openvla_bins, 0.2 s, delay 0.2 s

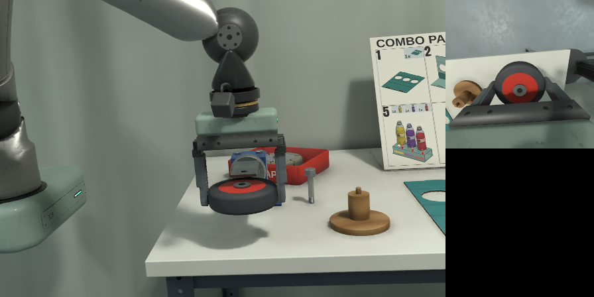R 29 67 755, 8 97 22, -99 6 12, 99. Camera 304, -8 -97 -22

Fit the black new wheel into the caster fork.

128 126 134 128 128 128 206
